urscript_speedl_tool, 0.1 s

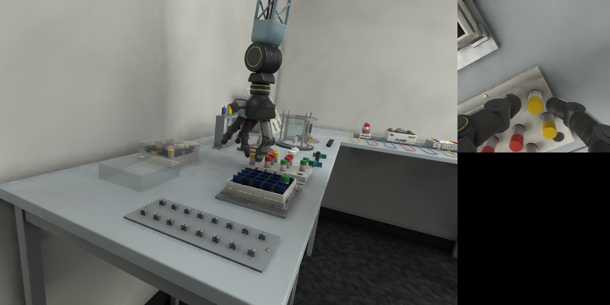R 93 177 767, 1 100 -1, -56 1 83, 29, tips 0 -27 176, 30 125 157, 0 25 178, -30 125 157. Camera 235, 2 23 97, 100 -9 0

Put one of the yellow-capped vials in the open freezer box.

speedl(in_tool([0.000, 0.000, 0.000, 0.00, 0.00, 0.00]), a=5)
rq_move(206)
set_thumb([0.000, 0.000, 0.000])
set_index([0.000, 0.000, 0.000])
set_middle([0.000, 0.000, 0.000])
set_ring([0.000, 0.000, 0.000])
